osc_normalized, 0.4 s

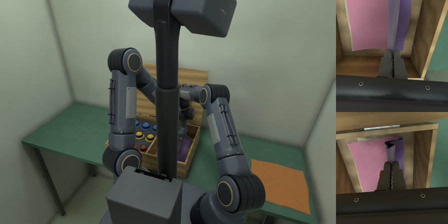R 539 102 114, 0 -10 -99, 0 -99 10, 2. L 357 102 114, 0 -9 -100, 0 -100 9, 2. Base. Camera -417 -138 846, 79 28 -54, 33 -94 0

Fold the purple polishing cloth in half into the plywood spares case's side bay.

[-0.002, 0.144, -0.118, -0.106, 0.003, -0.001, 1.00, -0.002, 0.147, -0.125, -0.123, 0.004, 0.001, 1.00, 0.000, 0.000, 0.000]
